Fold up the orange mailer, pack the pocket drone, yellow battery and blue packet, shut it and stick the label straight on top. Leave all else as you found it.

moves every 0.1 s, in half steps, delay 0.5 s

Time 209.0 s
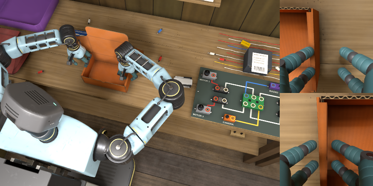C566 R474783400500600500403500526042t518469631i519527631m481527631r481470632e520714341 L413774416502600500404502526037t519527631i519474631m481474631r481527631e341715389

L494508498500516506500
L491478496500546506500
R501472498500486500500 L483456489500574504500
R503420493500460500500 L473440477501590503500
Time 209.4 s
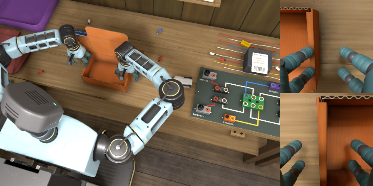C566 R473783400500600500403500526073t518455631i519545631m481544631r481456631e520714341 L413774417502600500404502526037t519527631i519473631m481473631r481527631e341715389

R524390481500436500500 L458444465502596501500i500503499m500502499
R563396471500422500500 L441464454502596501500i500504498m500505498
R604430469500416500500 L430484447501596503500i500504498
R635464477500416500500 L425494443499596502500
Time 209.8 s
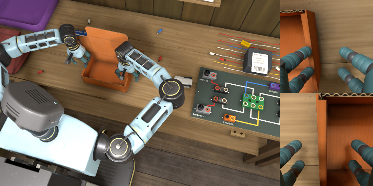C566 R474783401500600500403500526074t518455631i519545631m481544631r481455631e520714341 L412773417501600499408501539042t519527631i519469633m481470633r481527631e341715389

R653486486498418499500 L422498440499596502500
R662496492498418499500 L420500439497596501500i500501500e422502451
R664500492499418497500 L432500448497580501500e437500457
R666502493501418498500 L457500466497552501500
